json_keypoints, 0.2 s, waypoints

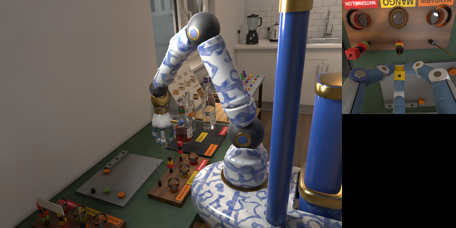R 421 -80 170, 1 0 -100, 52 86 1, 17, tips 0 -16 146, 16 9 146, -14 8 147. Base. Camera -103 709 707, 48 -79 -39, -87 -48 -9
{"arm": {"points": [419.5, -79.9, 289.9, 411.4, -95.9, 169.8, 430.7, -64.0, 170.0], "thumb": [0.0, -16.2, 146.5], "index": [15.7, 8.9, 146.4], "middle": [-13.6, 7.8, 146.7]}, "base": [0.0, 0.0, 0.000]}

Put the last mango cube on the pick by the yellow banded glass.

{"arm": {"points": [411.8, -77.2, 293.7, 406.9, -87.1, 173.7, 417.9, -67.6, 173.7], "thumb": [0.0, -13.0, 144.2], "index": [10.3, 5.7, 144.0], "middle": [-7.6, 4.3, 143.9]}, "base": [0.2, 0.1, 0.000]}
